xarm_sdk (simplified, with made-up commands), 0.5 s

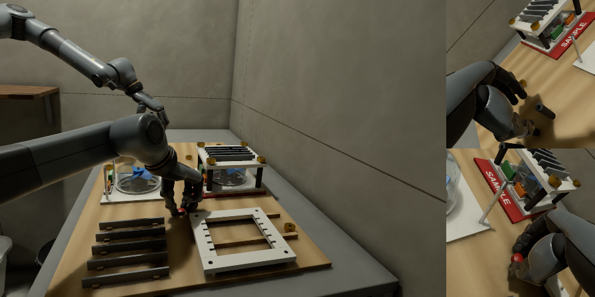R 666 -41 849, 0 -1 -100, 87 50 0, 16, tips 17 31 123, 25 63 125, 6 64 124, -13 40 67. L 607 336 937, 0 0 -100, -97 26 0, 35, tips 17 -21 124, 26 -72 124, 6 -73 124, -13 -41 66. Base. Camera 602 -574 1171, 27 91 -31, 96 -26 7
right.set_servo_cartesian([666.4, -41.5, 849.1, -179.8, 0.3, 120.0])
right.set_gripper_position(137)
right.move_thumb(17.0, 31.0, 123.4)
right.move_index(24.9, 62.5, 124.7)
right.move_middle(5.6, 63.6, 124.3)
right.move_ring(-13.1, 40.2, 66.8)
left.set_servo_cartesian([606.7, 336.3, 937.2, -179.9, 0.0, -105.0])
left.set_gripper_position(312)
left.move_thumb(17.0, -20.9, 123.8)
left.move_index(25.8, -72.2, 124.4)
left.move_middle(5.6, -72.9, 124.3)
left.move_ring(-13.2, -40.7, 66.1)
base.move(0.0, 0.0, 0.0)

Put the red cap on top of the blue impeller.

right.set_servo_cartesian([665.9, -40.9, 849.0, -179.9, 0.3, 120.0])
right.set_gripper_position(0)
right.move_thumb(17.6, 39.1, 121.9)
right.move_index(24.7, 56.7, 124.2)
right.move_middle(5.6, 59.9, 124.1)
right.move_ring(-13.1, 40.2, 64.9)
left.set_servo_cartesian([606.7, 336.6, 937.2, -179.9, 0.0, -105.0])
left.move_thumb(17.1, -20.5, 123.0)
left.move_index(25.9, -72.1, 124.4)
left.move_middle(5.6, -72.8, 124.3)
left.move_ring(-13.4, -40.9, 66.0)
